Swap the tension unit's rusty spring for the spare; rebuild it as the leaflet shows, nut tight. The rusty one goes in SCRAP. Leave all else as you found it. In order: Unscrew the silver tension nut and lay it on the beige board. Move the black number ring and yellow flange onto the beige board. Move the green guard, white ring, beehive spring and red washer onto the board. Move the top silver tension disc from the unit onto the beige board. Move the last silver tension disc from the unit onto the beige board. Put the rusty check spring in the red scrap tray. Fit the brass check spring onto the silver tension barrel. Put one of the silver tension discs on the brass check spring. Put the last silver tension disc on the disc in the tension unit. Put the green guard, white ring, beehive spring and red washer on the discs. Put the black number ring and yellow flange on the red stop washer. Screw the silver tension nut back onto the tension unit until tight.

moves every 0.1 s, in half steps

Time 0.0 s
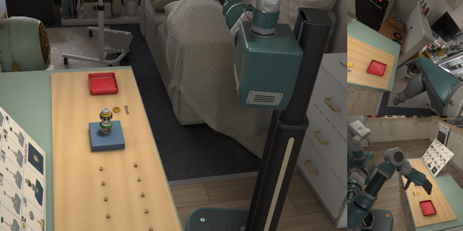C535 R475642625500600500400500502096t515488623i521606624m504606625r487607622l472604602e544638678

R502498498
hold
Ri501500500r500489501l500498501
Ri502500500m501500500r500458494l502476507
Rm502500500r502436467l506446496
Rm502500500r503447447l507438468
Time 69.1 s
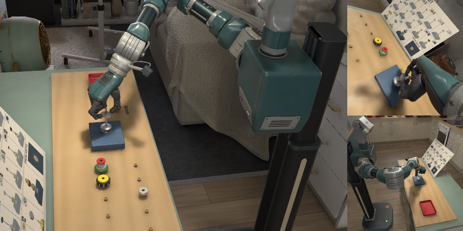C535 R460698526500600500426500433016t517524607i518567608m506544566r490540559l478540553e505630618

R504438494m500500497r500501498l500501498
R513448482
R523462463e497468476
R540480437t500506497i501493497m500501499r500501499l500501499
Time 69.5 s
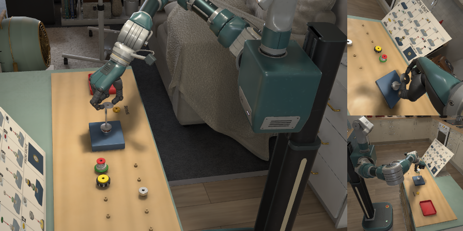C535 R463688521500600500426500433016t517524607i517567608m506544563r490541557l478541552e506624616

R555496416
R559510408
R560518406r500502499
R560528408
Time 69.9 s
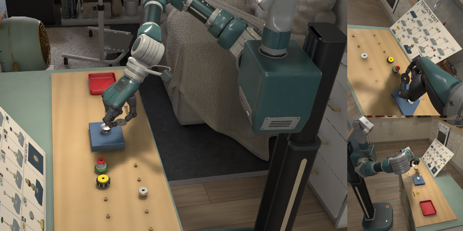C535 R475690501500600500426500433017t517524607i517567608m506545563r490543556l478542551e499620600

R559536412e468496405
R555544418
R549552428
R538554443
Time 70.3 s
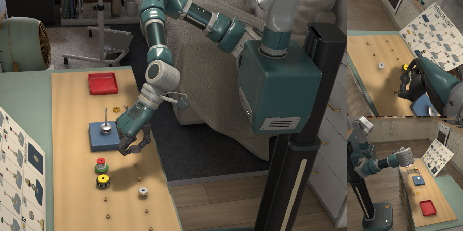C535 R486701485500600500426500433016t517524607i517567608m506545563r490543556l478542551e493621580

R525550461
R515540481
R508530490
R504518496
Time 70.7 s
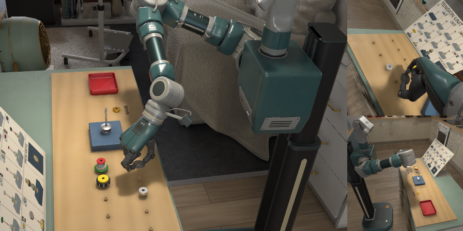C535 R488709481500600500426500433016t517524607i517567608m506545563r490543556l478542551e489626572

R502510498
hold
hold
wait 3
R504516498
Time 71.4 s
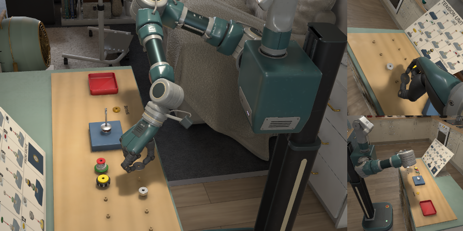C535 R488709481500600500426500433016t517524607i517567608m506545563r490543556l478542551e489628572

R506532498
R506544498
R504544498
R504536498
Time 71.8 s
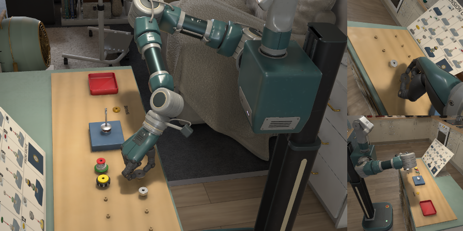C535 R489718481500600500426500433016t517524607i517567608m506545563r490543556l478542551e487633570

R502522500
R502510500
hold
hold
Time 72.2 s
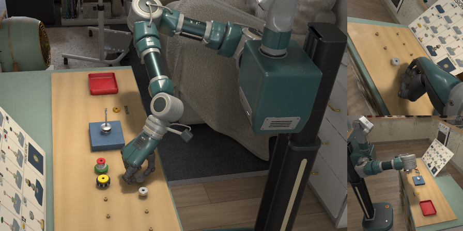C535 R489720481500600500426500433016t517525607i517568608m506545563r490543556l478542551e487636570

Rt499503499i500496499
R502500498t500500501i500499500
R502498498t500499500i500501500
R500496498t500498500i500502500
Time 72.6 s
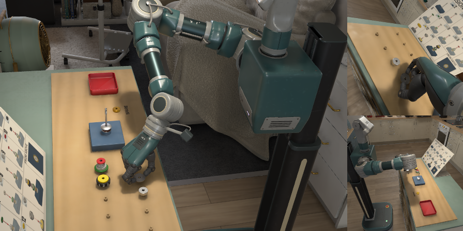C535 R489720481500600500426500433017t517524607i517568608m506545563r490543556l478542551e487635570

R500484500t500497500i500503500e506480498
R500464502t500496500i500503500e510466506
R498434508t499495500i499506500m500499504r500498504l500499503e515452523
R491412518m500499506r500499503
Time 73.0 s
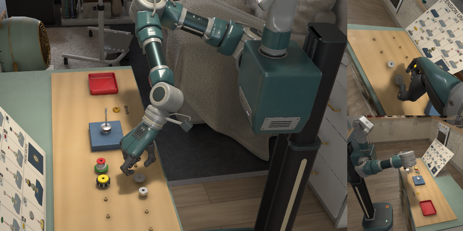C535 R488710482500600500426500433024t517519607i517573608m506544565r490542558l478541552e489629572

R479406535t499498500r500498507l501498506
R468412551502500500500m500500506r500500504l500499503
R460424565m500500506r500500504l500500503
R453436574r500500502l500500502
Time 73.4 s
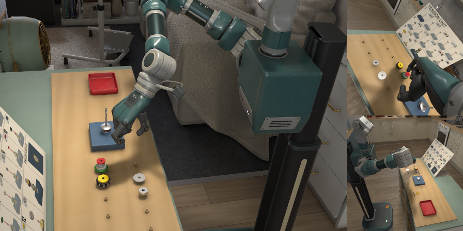C535 R480692494500600500426500433026t516518607i516575608m506544572r490542563l478540557e495618587

R447452582r500500502
R445464586e537504591
R445478586r500500502l501500501e535514581
R445486584r500499501e533522575
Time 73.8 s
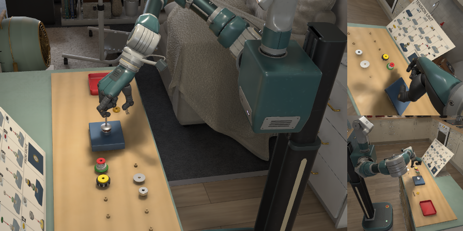C535 R468686513500600500426500433026t516518607i516575608m506544574r490541565l478540558e503619607

R453500574e528526563
R462508561r500499501l500499501
R475516539
R487518522
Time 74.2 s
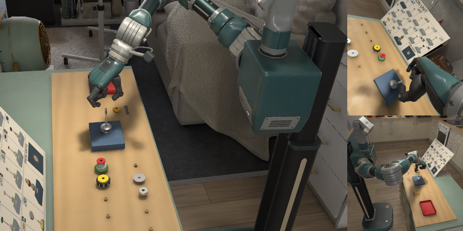C535 R461688525500600500426500433026t516518607i516575608m506544574r490540566l479539559e507624617

R496512508
R500506502
hold
hold
R502500498
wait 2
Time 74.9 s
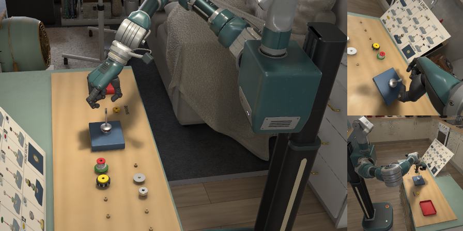C535 R460689526500600500426500433026t516518607i516575608m506544574r490540566l479539559e507625618

hold
R502516498
R502538498
R502562500
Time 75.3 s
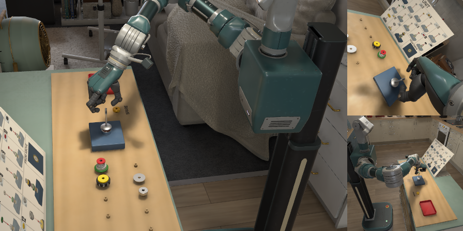C535 R460695526500600500426500433026t516518607i516575608m506544574r490540566l479539559e506627618

R502576500e484530497
R504574498e484530495
R504560496t500503500i500497500e486528495
R502540498t501505500i501495500e492520500
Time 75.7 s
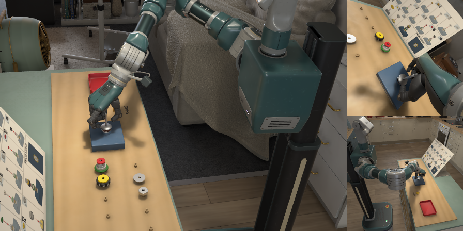C535 R460709526500600501426501433025t516519607i516574608m506544574r490540566l479539559e503633616

R502524498i501495500
R502510498500500502500i501495500
Ri500495500
Ri500495500
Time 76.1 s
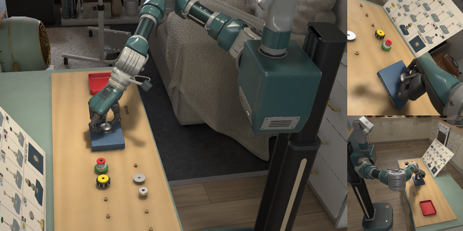C535 R460711526500600500426500433018t517523607i517568608m506544574r490540566l479539559e502635616

Rt500499499i500499499
Rt500502498i501498498m500500499r500500498l500501499
Rt500503498m500500497r500500497l501500497
Rt500504499i500497499
R502496498m500500497r500500497l501500497
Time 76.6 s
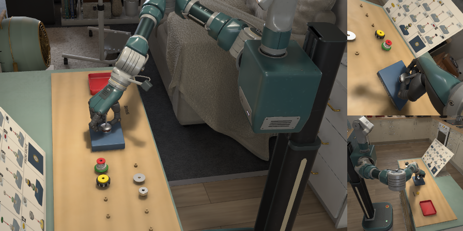C535 R460711526500600500426500433017t517524606i517568607m506544571r491540563l479539557e502635616

R502492498i500496500m500500497r500500497
R502480498m500500497l500501498
R502466498t499501499m500500497r500501498l500501498
R502450498t499502499i501496498m500500497r499501498
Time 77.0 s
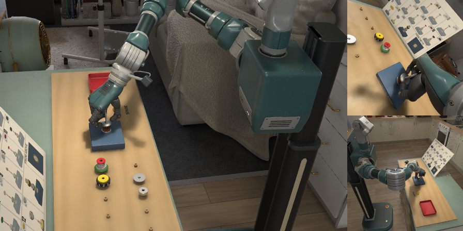C535 R460706526499600500426500433016t517524606i517568608m506544568r491541560l479540554e503633617

R502440498t499501499
R502436498r499501499
R504436496t500502499r500501499e516470505
R510442488e510470496
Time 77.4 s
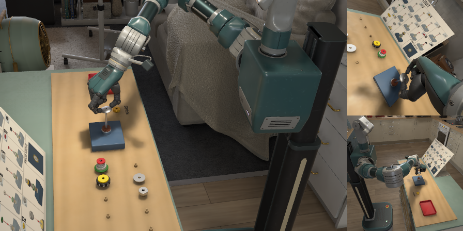C535 R460693526499600500426500433016t516525606i517567608m506544566r490541559l479540554e506627618

R523454473t500501499e502474488
R542476450e489476470
R559498430e478476451
R567516418e468482437
